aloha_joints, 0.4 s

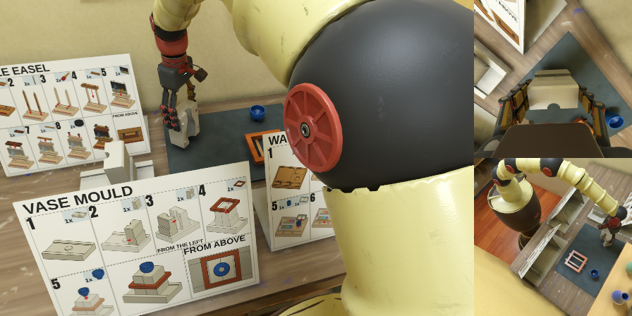R joints -4 50 18 58 0 53 -39, 791 53 121, 0 0 -100, 68 -73 0, 89. Torso joints 303. Base. Camera 120 145 674, 61 -26 -75, -35 -94 4
[-0.069, 0.879, 0.322, 1.009, -0.004, 0.921, -0.680, 0.68, 0.303, 0.000, 0.000, 0.000]

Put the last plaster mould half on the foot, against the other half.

[-0.067, 0.776, 0.270, 1.024, 0.004, 1.068, -0.760, 0.57, 0.303, 0.000, 0.000, 0.000]
